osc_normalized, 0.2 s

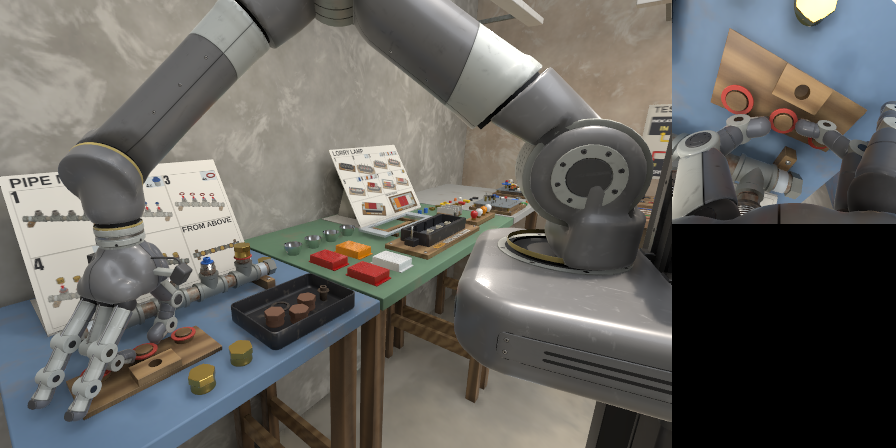R 599 244 870, 0 0 -100, -19 98 0, 30, tips 0 -29 158, 30 123 158, 0 24 160, -30 122 159. Base. Camera 119 510 1199, 45 -85 -27, -88 -47 -1

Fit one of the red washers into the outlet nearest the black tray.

[0.000, -0.004, 0.010, 0.000, 0.000, 0.000, 0.66, 0.000, 0.009, -0.002, 0.000, -0.010, 0.007, 0.000, -0.004, -0.006, 0.000, -0.013, 0.011, 0.000, 0.000, 0.000]
